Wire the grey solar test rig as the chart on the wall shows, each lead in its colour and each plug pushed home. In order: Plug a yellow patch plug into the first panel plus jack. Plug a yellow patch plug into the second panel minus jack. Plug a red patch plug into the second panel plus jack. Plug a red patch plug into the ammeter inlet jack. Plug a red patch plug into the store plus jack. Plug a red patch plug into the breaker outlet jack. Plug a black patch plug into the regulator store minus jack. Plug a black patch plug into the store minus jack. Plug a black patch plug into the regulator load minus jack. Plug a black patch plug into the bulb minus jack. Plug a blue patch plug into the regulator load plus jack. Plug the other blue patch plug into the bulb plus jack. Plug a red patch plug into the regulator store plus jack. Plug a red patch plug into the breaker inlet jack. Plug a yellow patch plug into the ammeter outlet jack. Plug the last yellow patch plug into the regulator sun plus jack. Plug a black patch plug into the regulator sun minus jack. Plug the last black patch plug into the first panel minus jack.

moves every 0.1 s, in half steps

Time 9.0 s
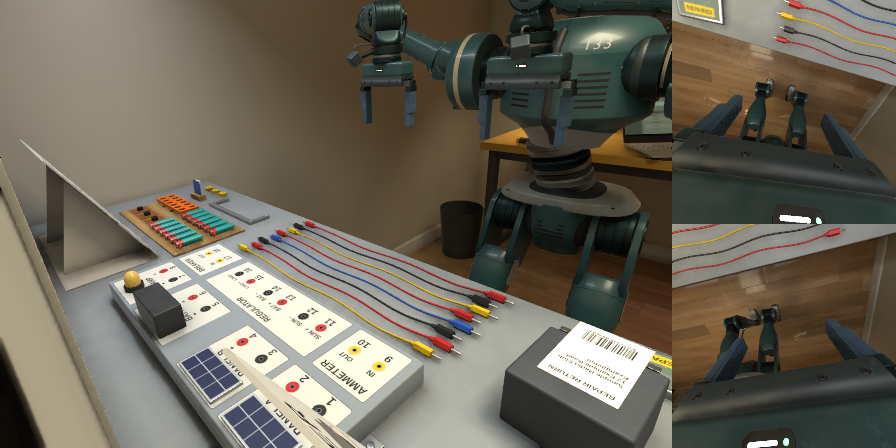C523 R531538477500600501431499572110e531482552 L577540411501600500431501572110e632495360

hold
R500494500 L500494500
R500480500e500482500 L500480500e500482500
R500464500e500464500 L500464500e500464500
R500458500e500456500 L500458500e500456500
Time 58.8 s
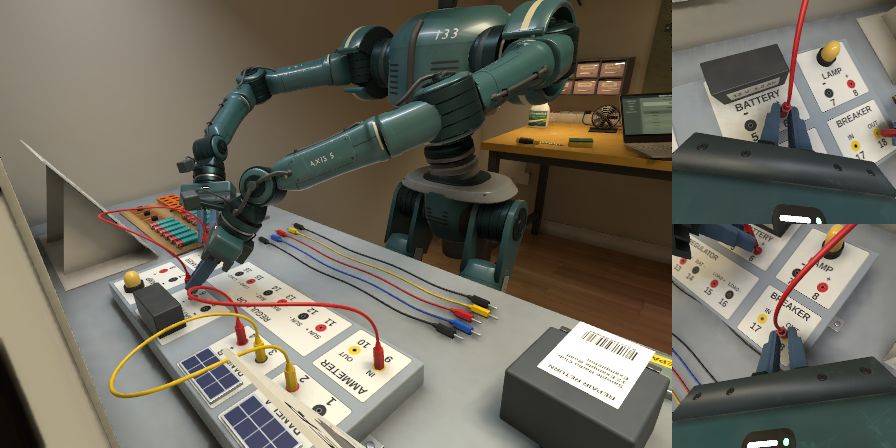C523 R427586435499576435400501502012e446516537 L435589393434575491486499599012e542522393

L500508500
L500508500
hold
hold
R501516501 L500516500
R501524501 L500524500
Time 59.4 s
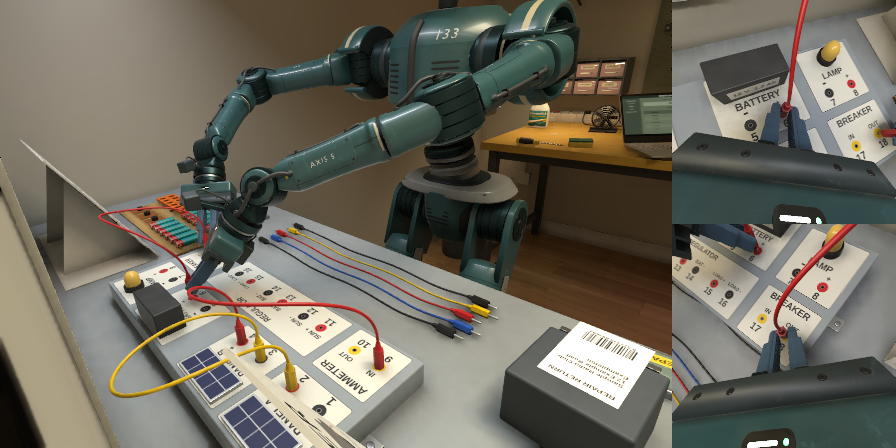C523 R427587435499576435400500503012e446516537 L435589393434574491486499599012e542523393

R501528499 L500528500
R501530499 L500530500
R503538500 L500538500
R501542501 L500542500
R503542503 L500538500
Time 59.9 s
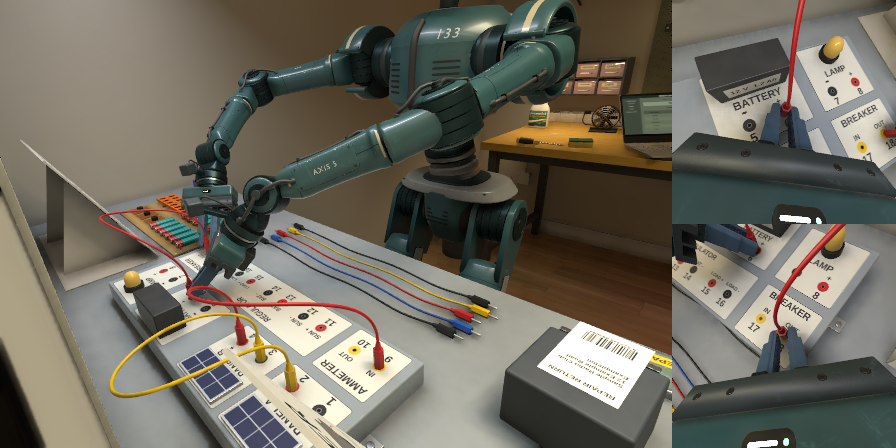C523 R427588435498574433400499503012e446518536 L435592393432573491486499599012e542525395

hold
hold
hold
hold
hold
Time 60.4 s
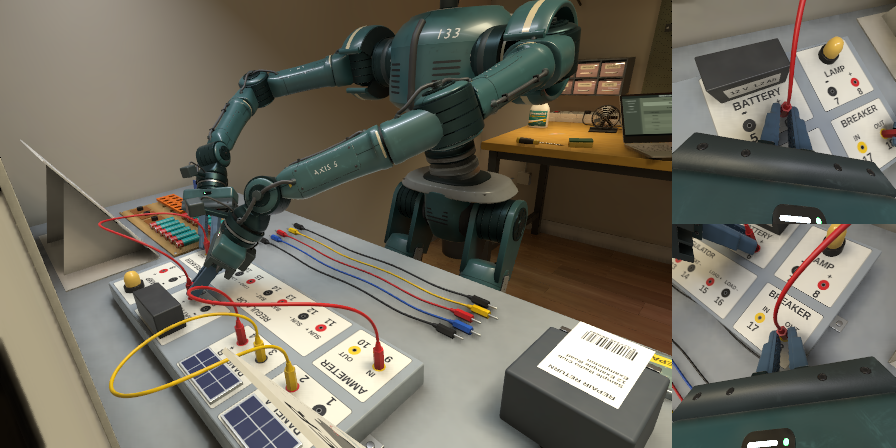C523 R427589435498574433400499503012e446518536 L435592393432573491486499599012e542525395

R501518501 L503518500
R501504501508500497511 L501506501502500491511e497488500
R500500503 L501502501
hold
hold
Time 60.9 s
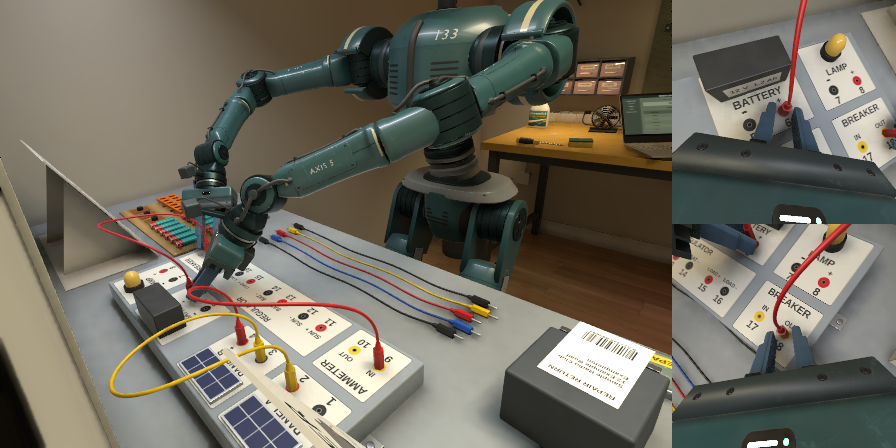C523 R427589435499576435400501503023e446517536 L435592393434575492486498599023e542523394

R501494501 L503494500
R502472513 L517470499
R504444528e503470538 L537444498
R508428536503498500500e505462542 L556428497500500497500
R512430538508496500500e506464538 L572428495501504493500
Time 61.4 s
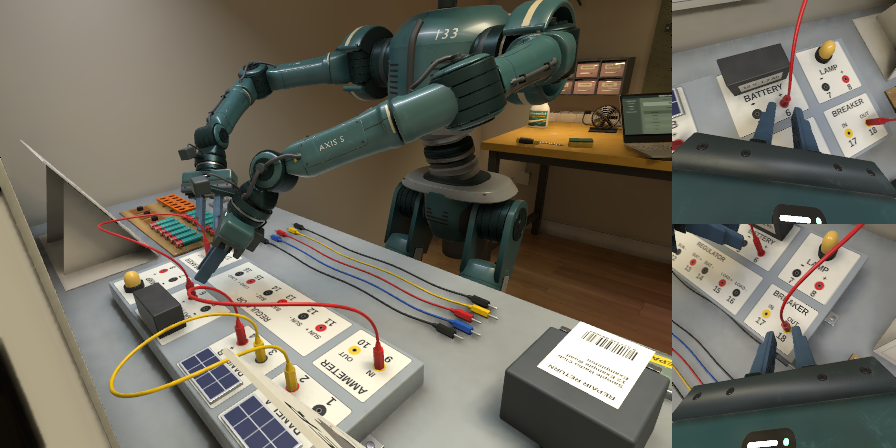C523 R428579440499577436400501502023e447511543 L443581393435576492485499599023e548514385

R516440536518492500500e503466524 L580438491502510483500
R519450533527488500517 L584448487503516473517
R517462529531486501500 L577460486501518469500
R517472523531484501500 L570472488501520466500
R515480519533484502500 L563480490501522466500
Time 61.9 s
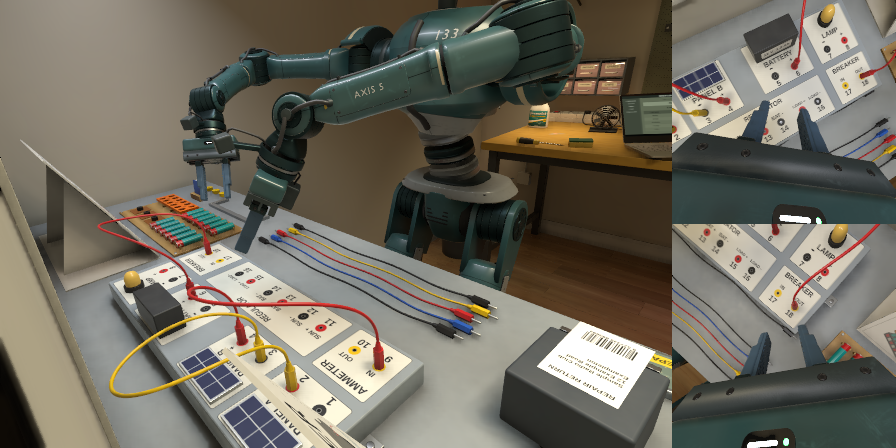C523 R433566448505589455400501491040e447503544 L464568390454589500498499600040e561502376

R515484516531484504500 L560482490500522467500
R515486516530484505500 L560486487498522469500e507474498
R515490516530484505500 L560488487496522469500e506476500
R514492515532484507500 L560490487494522468500
R515494513530482508500 L562494485494520468500
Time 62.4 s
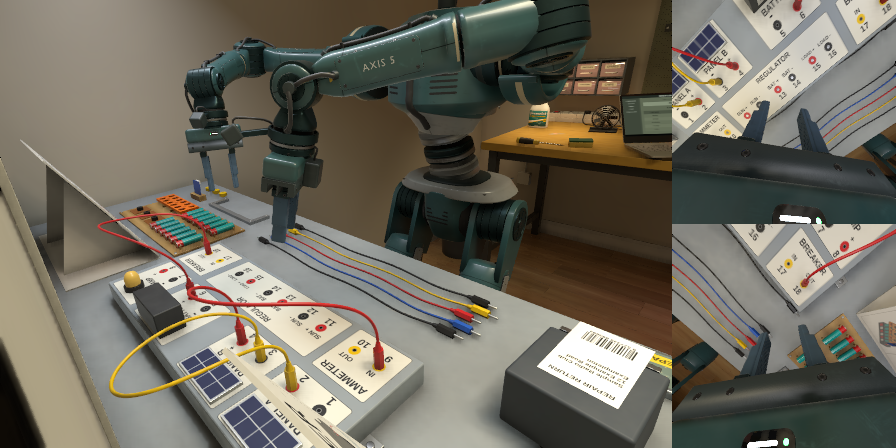C523 R437562453505599484403501476040e446497534 L480564387482598504519499598040e564497375

R516494512529482510500 L563496484493520469500
R518498513529484510500e502474456 L563498484491520471500
R518500513529484510500e503476455 L562500485489520471500
R516502512529484510500 L560502484489520471500
R516506512529484513500 L559506486487522470500e499484504
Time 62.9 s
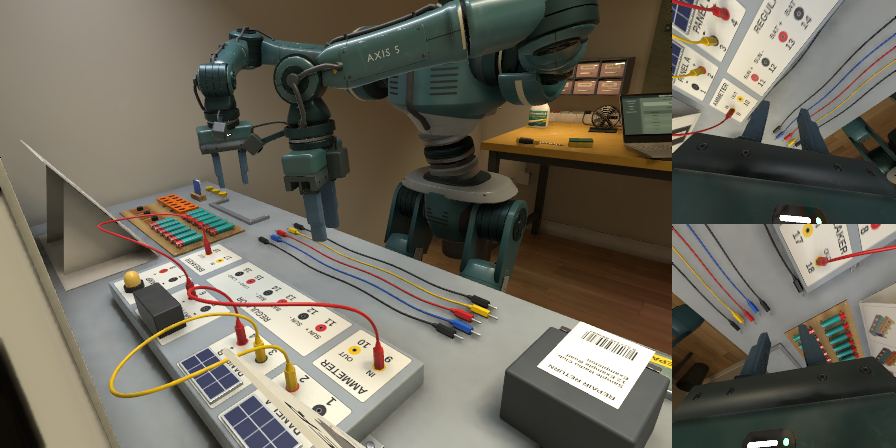C523 R442562456496599511408501461040e446492523 L498564383510599496537500593040e565493375

R516508509528484514500 L557506484486522471500
R516510509528484514500 L557508484484520473500
R516510509528482514500 L557512484484520473500
R516512509526482516500 L554514484483520474500
R515516508525484517500 L552514484482520475500
